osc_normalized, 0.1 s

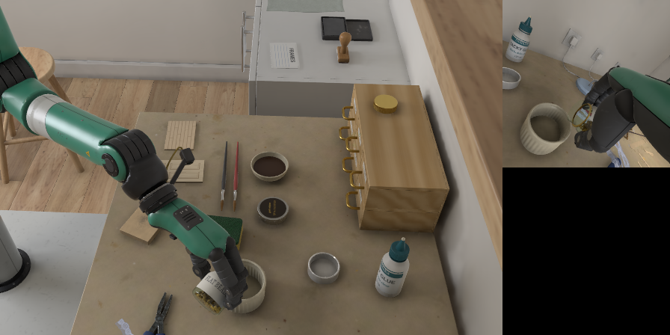R 565 -370 91, 22 -26 -94, 70 -63 34, 50, tips 21 21 153, 30 89 155, 6 94 155. Camera 640 -874 869, -3 71 -70, 100 5 0

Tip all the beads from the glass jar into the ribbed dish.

[0.015, 0.000, -0.005, -0.056, 0.088, 0.062, 0.42, 0.000, 0.000, 0.000, 0.000, 0.000, 0.000, 0.000, 0.000, 0.000]
